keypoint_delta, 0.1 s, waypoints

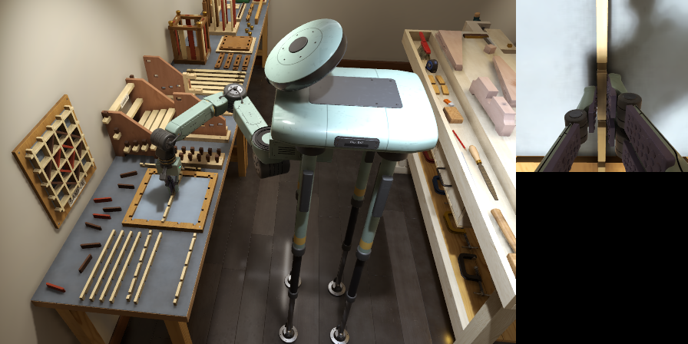R -350 1093 1095, 0 100 0, -99 0 11, 8. Base. Camera 1133, -1 68 74, 100 1 0

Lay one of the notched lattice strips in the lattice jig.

R501500499508500501488500502 B500500500
